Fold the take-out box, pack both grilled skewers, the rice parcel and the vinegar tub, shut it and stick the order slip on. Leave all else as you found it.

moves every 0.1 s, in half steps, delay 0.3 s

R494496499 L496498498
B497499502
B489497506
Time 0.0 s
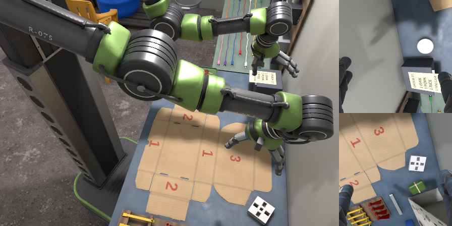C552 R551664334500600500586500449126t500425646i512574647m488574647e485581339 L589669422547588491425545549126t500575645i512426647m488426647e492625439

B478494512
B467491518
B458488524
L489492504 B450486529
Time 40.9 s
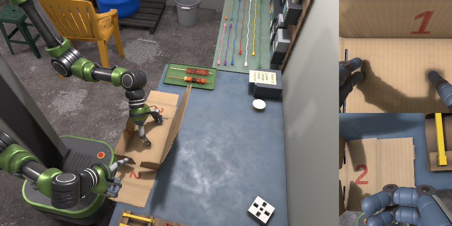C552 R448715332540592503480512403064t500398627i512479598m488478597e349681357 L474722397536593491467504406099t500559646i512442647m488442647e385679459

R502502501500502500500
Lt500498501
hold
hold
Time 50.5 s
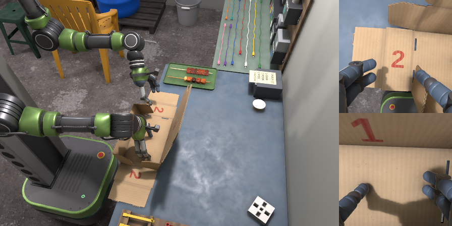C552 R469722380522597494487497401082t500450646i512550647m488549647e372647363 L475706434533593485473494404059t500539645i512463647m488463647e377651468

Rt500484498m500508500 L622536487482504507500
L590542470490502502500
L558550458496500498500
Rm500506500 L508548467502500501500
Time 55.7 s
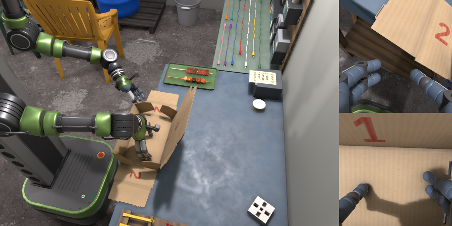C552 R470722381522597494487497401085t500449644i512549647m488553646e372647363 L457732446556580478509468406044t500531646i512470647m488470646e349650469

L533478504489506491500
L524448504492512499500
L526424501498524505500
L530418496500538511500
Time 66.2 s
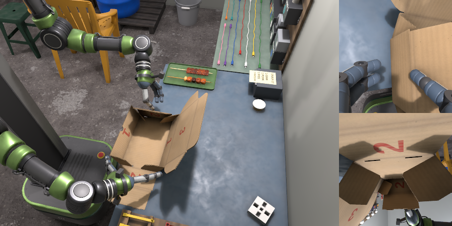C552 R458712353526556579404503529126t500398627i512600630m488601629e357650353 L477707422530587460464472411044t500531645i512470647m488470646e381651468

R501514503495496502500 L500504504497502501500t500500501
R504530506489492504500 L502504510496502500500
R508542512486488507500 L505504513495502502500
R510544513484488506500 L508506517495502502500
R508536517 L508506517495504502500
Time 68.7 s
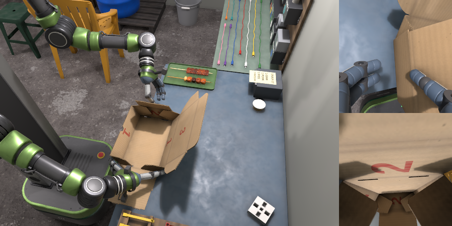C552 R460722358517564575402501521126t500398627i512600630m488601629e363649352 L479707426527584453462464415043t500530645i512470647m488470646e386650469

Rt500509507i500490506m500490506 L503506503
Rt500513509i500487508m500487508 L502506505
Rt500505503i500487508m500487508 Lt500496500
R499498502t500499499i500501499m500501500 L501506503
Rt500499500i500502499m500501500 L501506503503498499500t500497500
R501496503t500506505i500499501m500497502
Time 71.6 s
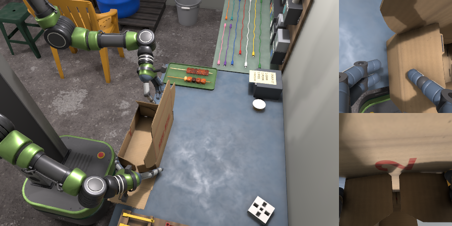C552 R461721358517564575402501521126t500414640i512579643m488584641e363649352 L478701422526584452461463415040t500527646i512470647m488470646e384650469

L493544482501500503500t500505500
L494540484513496501500
Rt500502501i500499501m500496502 L492530488527490499500
Ri500498501 L492526488537486497500
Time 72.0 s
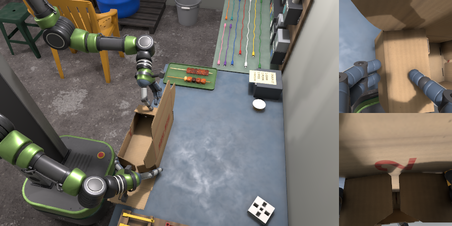C552 R461721358517564575402501521126t500415639i512580643m488584641e363649352 L475705416524582448460460418043t500530645i512470647m488470646e385650468

Rt500503502m500495503 L495528491541484496500
L497536497540484498500t500500501
Rt500502501m500496502 L501542503539486500500t500497500i500503500m500503500
Rt500501501i500501500 L502538505530488500500t500494499i500504499m500504499
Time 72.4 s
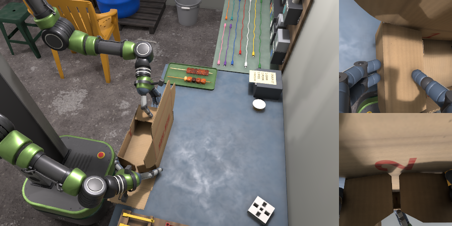C552 R461721358517564575402501521126t500415639i512580643m488584641e363649352 L475710414526588459464470412046t500534645i512470647m488470646e383650467

L502524505t500494499i500504499m500504499
Rm500497502 Lt500499500i500498500m500498500
Lt500501501
L499500502502500501500t500502501
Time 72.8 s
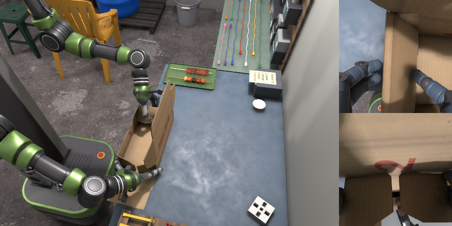C552 R461721357517564575402501521126t500415639i512579643m488583641e363649352 L475716414528594482471490405043t500532645i512472646m488472646e382650465

Rt500501500m500497501
hold
hold
L501502498509498504500i500504500m500504500
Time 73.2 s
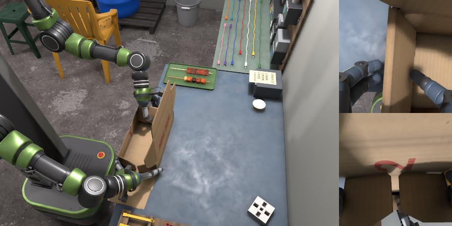C552 R461721358517564575402501521126t500414639i512580643m488583642e363649352 L475718414528595485473493404043t500531645i512471646m488471646e383650465

L503502497517496506500
L503506499i500504500m500504500
Rm500498501 L502510501509498504500i500504500m500504500
L500514504i500504500m500504500
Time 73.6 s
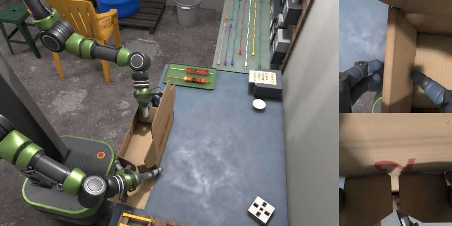C552 R461721358517564575402501521126t500414639i512580643m488583641e363649352 L475718414527596488473495404043t500532646i512472646m488472646e383650464

L499514506i500504500m500504500
L499514506i500504500m500504500
L501510507i500504500m500504500
L501508507i500504500m500504500
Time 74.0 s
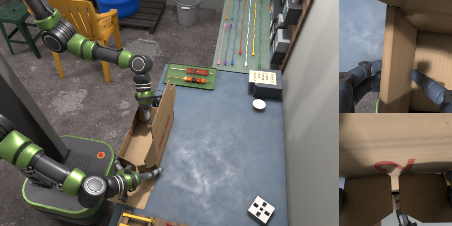C552 R461721358517564575402501521126t500414639i512580643m488583641e363649352 L476719414525597493474500403038t500532646i512476646m488476646e386650463

Ri500501500 L500506504i500504500m500504500
L498504504i500504500m500504500
L499504502i500504500m500504500
Lt500494499i500503499m500503499
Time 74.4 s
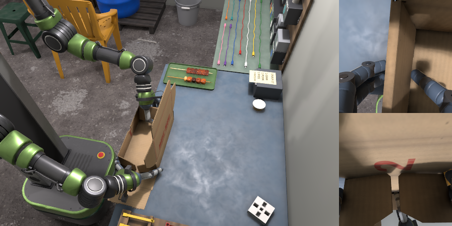C552 R461721358517564575402501521126t500414639i512580643m488583641e363649352 L476721415525597493474500403034t500532646i512481646m488481646e386649463

Lt500481494i500512495m500512495
L498510499503500497500t500469488i500520491m500520491
L498516499506498496500t500470486i500523489m500523489
L497514497t500480491i500523490m500523490
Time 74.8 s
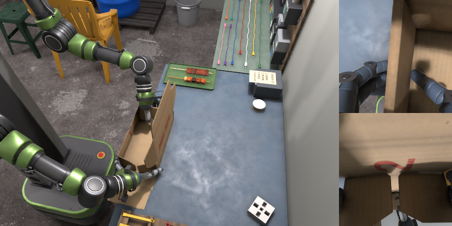C552 R461721358517564575402501521126t500414639i512581643m488583641e363649352 L476722416525597493474500403030t500530645i512483646m488483646e386649463

Lt500485495i500521491m500521492
L496510498502500501500t500486495
Lt500485494i500521490
hold
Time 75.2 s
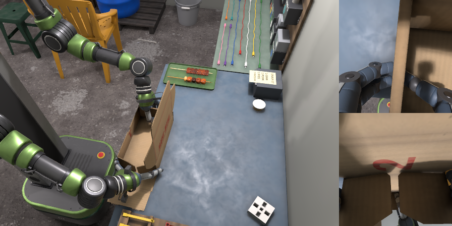C552 R461721357517564575402501522126t500413638i512581643m488584641e363649352 L476723416527596496475503403003t500512639i512492643m488492642e386649463

Lt500482491i500518491m500518492
Rt500501501m500499501
Rt500499500m500500501
Rt500499499i500502499m500501499
Rt500498498i500503498m500502498
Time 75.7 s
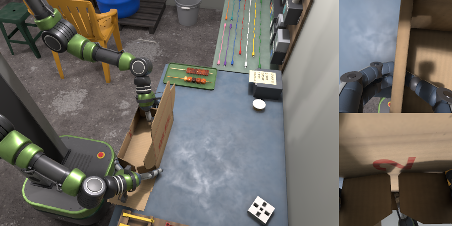C552 R461721357517564575402501522126t500412638i512581643m488585641e363649352 L476723416526596497475504403003t500512640i512492644m488492643e387649462

Rt500496497i500505497m500504497
Rt500491493i500511491m500508493
Rt500487491i500515489m500512492
Rt500492494i500512491
Rt500498498i500507495
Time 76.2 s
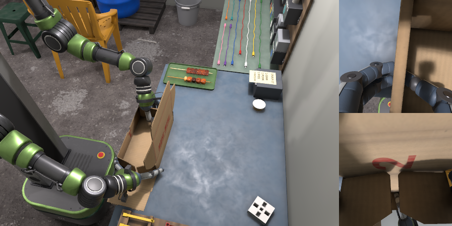C552 R461721358517564575402501521126t500409636i512585641m488587639e363649352 L476723416526596497475504403003t500512640i512492644m488492643e387649462

Ri500502499m500502499
Rt500501501
hold
R497490492
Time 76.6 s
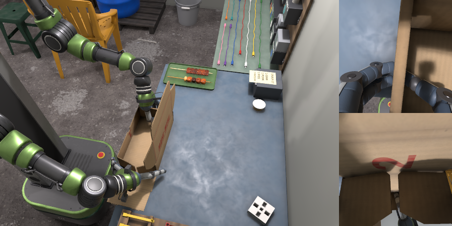C552 R461721358517564575402501521126t500402630i512597632m488598632e363649352 L476723416526596497475504403003t500512640i512492644m488492643e387649462

R493476477
R489454460503502499500
R486434448511508496500
R478418442514512493500
R466410439516512489500
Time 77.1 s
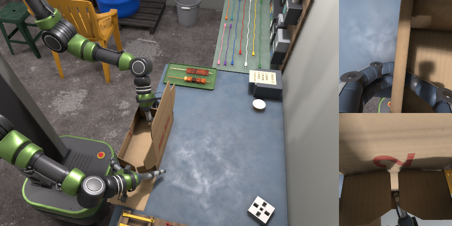C552 R461720356517564575402501521126t500401630i512598632m488598632e363649352 L476723416526596497475504403003t500512640i512492644m488492643e387649462

R455414445511510490500
R450426456506506492500
R458450470502502495500
R474472484
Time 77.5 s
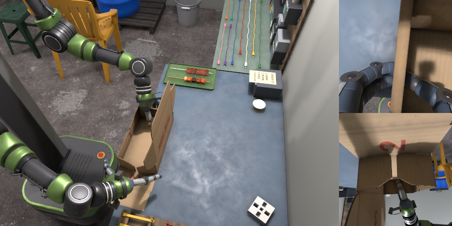C552 R457707347524559578404503527126t500401630i512598632m488598632e357650352 L476723416526596497475504403003t500512640i512492644m488492643e387649462

hold
hold
hold
L497502497t500486494i500514494m500514494
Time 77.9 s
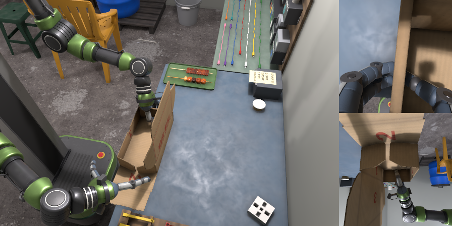C552 R450697341528556578405506530126t500401630i512598632m488598632e351651354 L476723416526596497475504403003t500512640i512492644m488492643e387649462

L497494497t500495498i500505498m500505498
L496494498t500501500i500499500m500499500
L496494498t500502500i500498500m500498500
Lt500503500i500497500m500497500
Lt500503500i500496500m500497500
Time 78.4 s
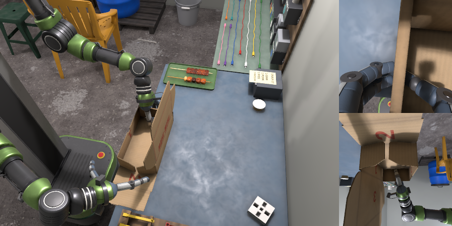C552 R450697341528555579405506529126t500401630i512598632m488598632e351651354 L476723416526597497475504403004t500513641i512492644m488492644e387649462

Lt500509502i500488501m500489501
Lt500512504i500486502m500486502
Lt500513505
L499500502t500511503i500495501m500495501
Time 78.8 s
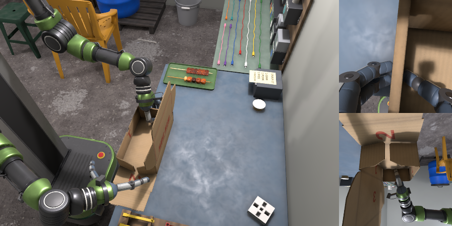C552 R450697341528555579405506529126t500401630i512598632m488598632e351651354 L476722415526597497475504403012t500517641i512488645m488488644e386649463

Lt500509502
Li500501500
hold
Lt500503501
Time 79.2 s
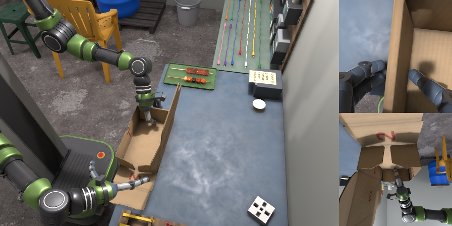C552 R450697341528555579405506529126t500401630i512598632m488598632e351651354 L476722415526596497475504403036t500529645i512475646m488476646e386649463

Lt500502501
Lt500501501
Lt500500501
hold
Lt500499500
hold
R497496507495496496500t500508505i500491505m500492505 L499504502495502502500t500499499i500504500m500504500
R491490516487488490500t500511508i500488508m500488508 L504502502488504503500t500498499
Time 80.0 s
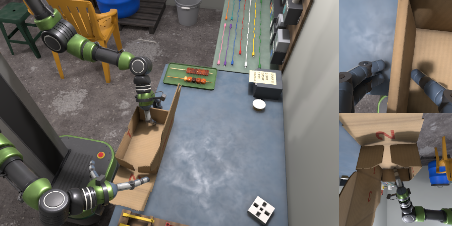C552 R450697341528555579405506529126t500401630i512598632m488598632e351651354 L476721415526596496475503403039t500532646i512476646m488476646e386649463

R481482529476476480500t500511507i500488507m500489507 L508502501480506506500i500504500
R470474542464464473500t500510507i500489507m500491506 L510498502475508506500i500504500m500504500
R465470554456456467500t500513508i500487508m500487508 L508496501478508505500i500504500m500504501
R463468562451450463500t500511507m500487507 Li500504500
R471472566450448460500t500512505i500489505m500487505 L502500501493502501500i500500501m500499500
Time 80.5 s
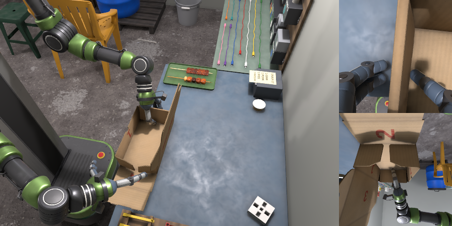C552 R448695343525560576403515520126t500412637i512587639m488587639e348652357 L477722415523597488473495404033t500530645i512480646m488480646e388649463

R483478571448446459500t500512502i500489502m500488502 Lt500496499i500502499m500501499
R499488576448446459500t500510501i500490501m500489501 Lt500492498i500504498m500503498
R513496583448446459500t500512500i500487500m500487500 Lt500490498i500506498m500505499
R522502584448446459500t500512500i500488500m500487500 Lt500493498i500505498
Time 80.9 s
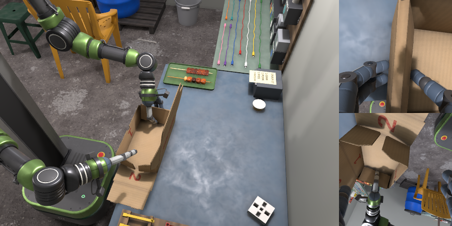C552 R443691352520574564407535490126t500424645i512576645m488575645e343652361 L478721415521596480470487405031t500531645i512482647m488482646e390649464

R523502585446446458500t500512500i500488500m500488500 Lt500495499i500506498m500506499
R523504585448446459500t500510500i500490500m500494500 Lt500495500i500506499m500506499
R522504582449448457500t500505500i500495500m500494500 Lt500497500i500504499m500504499
R525508577450450460500t500501500i500499500m500498500 L500498500t500498500i500502500m500502500
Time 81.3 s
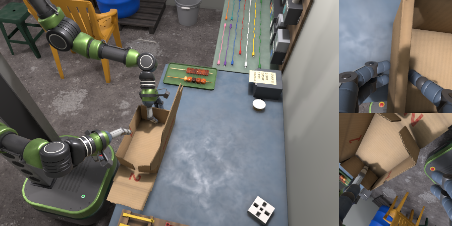C552 R445691365522586545426545450104t500439646i512560647m488559646e339652363 L478722415521596480470487405022t500524644i512485646m488485645e390648464

R526512569454452462500t500504500i500497500m500494500 L505500498t500498500i500502500m500502500
R530516561455454464500t500502500i500498500m500499500
R530520555458454466500t500503500i500497500m500497500 L505500498
R529520552458456466500t500499500i500499500m500501500 Lt500497499i500503500
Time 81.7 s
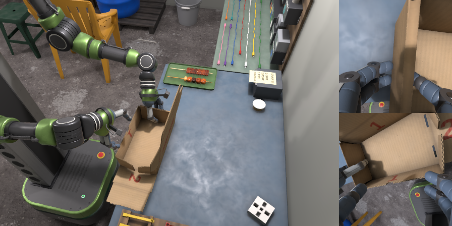C552 R449692378533591525457538418088t500447646i512552647m488551646e338652363 L478722415521596480470487405017t500522644i512488645m488488645e390648464

R530522551457456468500t500499500 Lt500496499m500502500
R529522552463462470500t500499500
R529522552469470475500 Lm500503499
R527520552481480485500 Li500503499
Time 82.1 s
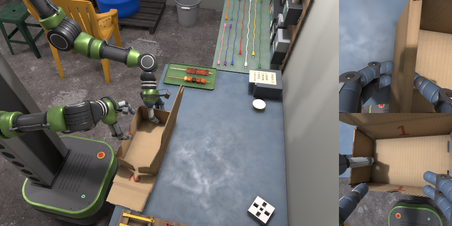C552 R456695389548587511492517402084t500449646i512550646m488549646e341652362 L479722415521596480470487405016t500522645i512489646m488489645e391648463

R527518547 Lm500503499
R522518543497496497500
R520516538 Lm500503500
R513512530 Lt500497500
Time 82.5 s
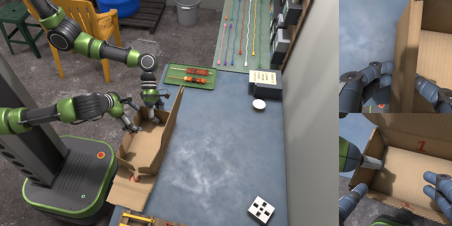C552 R460699396557582505509501400084t500449646i512550646m488550646e345652363 L479722415521596480470487405014t500521644i512490646m488489645e391648463

hold
Lt500496499
Li500503500
Lt500496499m500503499
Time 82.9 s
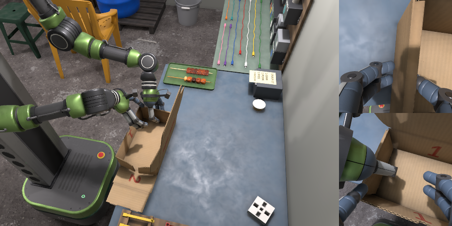C552 R464702403558581505511499401084t500449646i512550646m488550646e349652364 L479722415521596480470487405013t500520644i512491646m488490645e391648463

hold
Lm500503499
Lt500497499m500503499
L497496501t500497499i500502499
